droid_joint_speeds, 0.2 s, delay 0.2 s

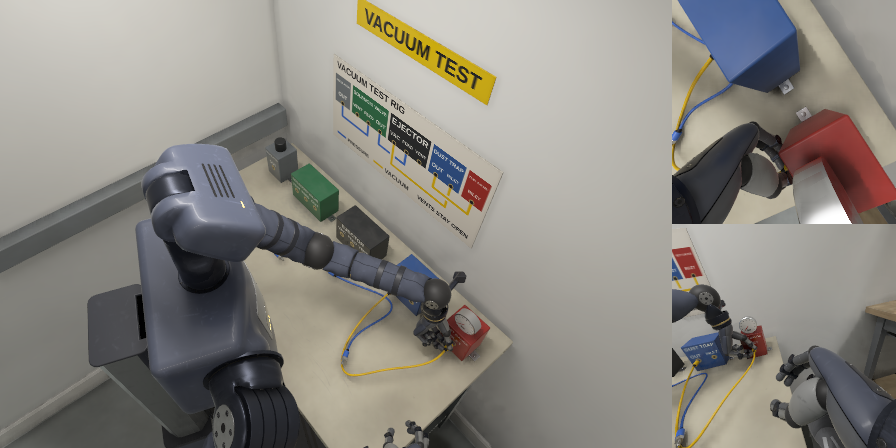R joints -36 15 19 123 73 -47 -5, 350 -232 134, 21 71 -67, 98 -16 13, 26, tips 15 26 125, 24 67 125, 6 68 125, -10 40 66, -21 39 60. L joints 40 -2 -49 62 32 -82 158, 569 -58 56, 31 -66 -69, 30 -62 73, 7, tips 14 -34 124, 23 -57 126, 5 -55 125, -10 -43 56, -22 -42 51. Torso joints 872. Base. Camera 116 -436 1246, 20 57 -79, 95 -33 1

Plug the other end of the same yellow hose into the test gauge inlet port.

[0.01, 0.00, 0.00, 0.00, -0.01, 0.00, 0.01, 0.73, 0.000, 0.000, 0.000, 0.000, 0.000, 0.000, 0.000, 0.000, 0.000, 0.000, 0.000, 0.000, 0.000, 0.000, 0.000, 0.00, 0.01, 0.01, -0.01, 0.01, 0.00, -0.01, 0.82, -0.009, 0.120, 0.030, 0.006, -0.086, 0.015, 0.002, -0.091, 0.020, 0.000, 0.006, 0.032, 0.005, 0.006, 0.031, 0.000, 0.000, 0.000, 0.00]
